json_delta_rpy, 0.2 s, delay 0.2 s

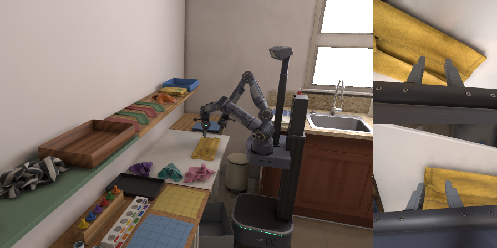R 425 -214 813, 20 6 -98, -30 95 0, 37. L 539 -103 820, 0 0 -100, 41 -91 0, 36. Base. Camera 70 2009 1670, 27 -90 -33, -96 -29 1

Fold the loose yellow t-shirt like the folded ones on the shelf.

{"right": {"position": {"x": 5.1, "y": 3.9, "z": -5.7}, "rotation": {"roll": 0.6, "pitch": -1.3, "yaw": -5.1}}, "left": {"position": {"x": 4.1, "y": -28.9, "z": -8.5}, "rotation": {"roll": 0.2, "pitch": -0.2, "yaw": -6.7}}}
